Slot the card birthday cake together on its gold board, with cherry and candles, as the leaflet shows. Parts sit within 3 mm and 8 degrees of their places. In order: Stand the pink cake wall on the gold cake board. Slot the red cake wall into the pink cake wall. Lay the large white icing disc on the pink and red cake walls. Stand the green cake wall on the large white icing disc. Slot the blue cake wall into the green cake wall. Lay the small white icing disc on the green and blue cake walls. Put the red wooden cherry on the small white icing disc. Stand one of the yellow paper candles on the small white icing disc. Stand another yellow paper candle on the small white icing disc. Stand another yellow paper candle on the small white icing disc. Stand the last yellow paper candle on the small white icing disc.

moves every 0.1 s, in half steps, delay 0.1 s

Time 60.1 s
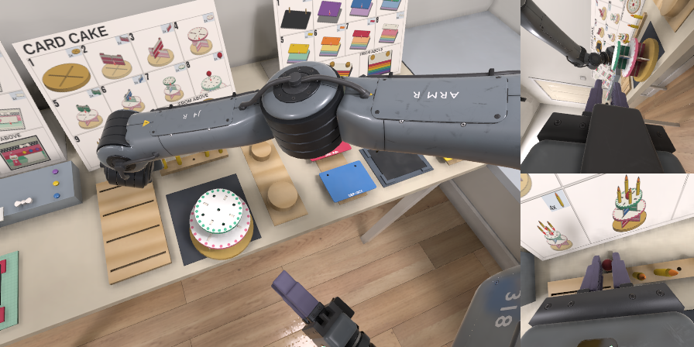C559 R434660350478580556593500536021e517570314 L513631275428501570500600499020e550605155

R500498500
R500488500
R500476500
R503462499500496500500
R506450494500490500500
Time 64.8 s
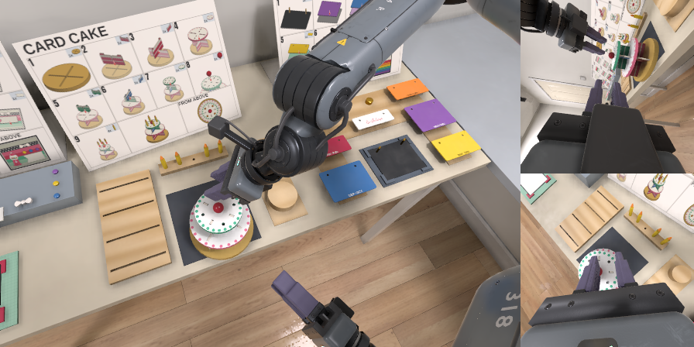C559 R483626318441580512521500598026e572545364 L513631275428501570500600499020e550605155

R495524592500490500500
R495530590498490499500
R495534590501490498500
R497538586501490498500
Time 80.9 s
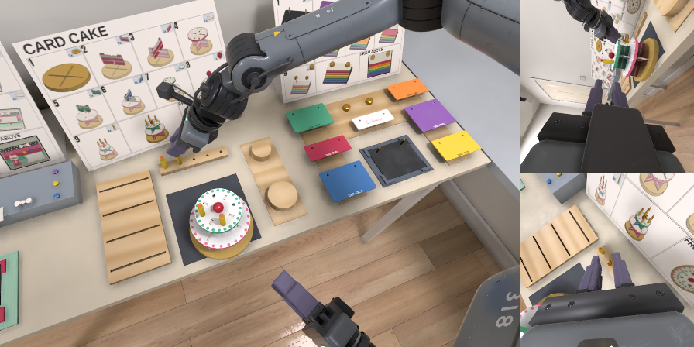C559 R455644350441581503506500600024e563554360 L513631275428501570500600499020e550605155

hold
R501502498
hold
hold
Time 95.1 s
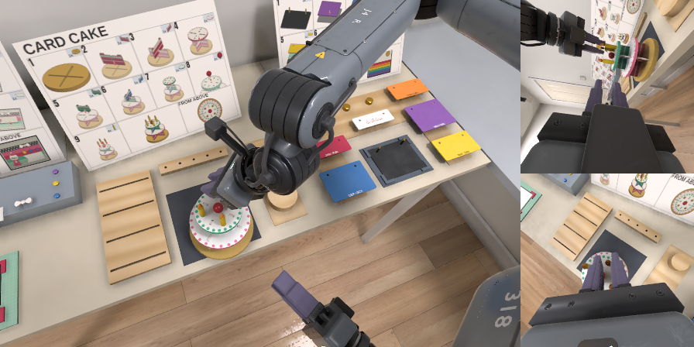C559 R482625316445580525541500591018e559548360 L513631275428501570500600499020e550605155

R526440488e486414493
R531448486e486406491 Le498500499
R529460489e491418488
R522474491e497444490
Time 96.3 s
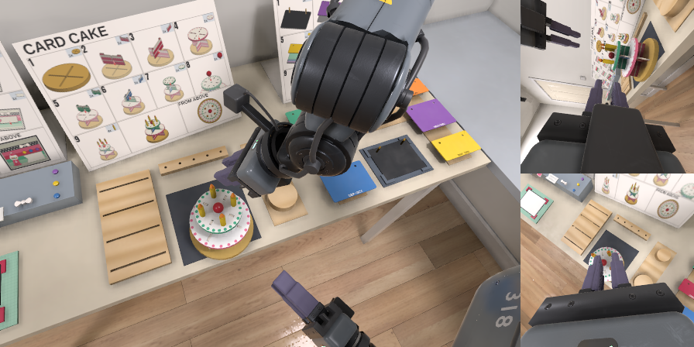C559 R490606312445580525541500591018e555523357 L513631275428501570500600499020e550605155

hold
hold
hold
hold
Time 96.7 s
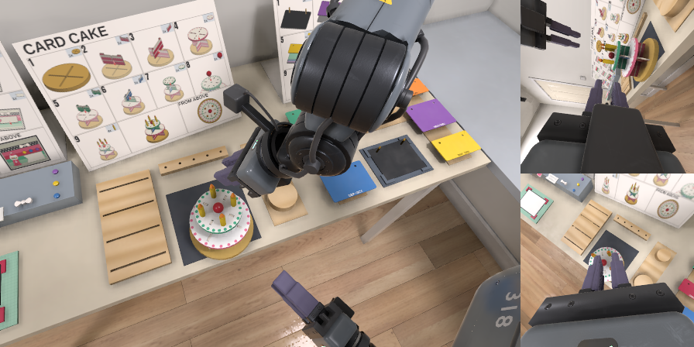C559 R490606312445580525541500591018e555523357 L513631275428501570500600499020e550605155

done
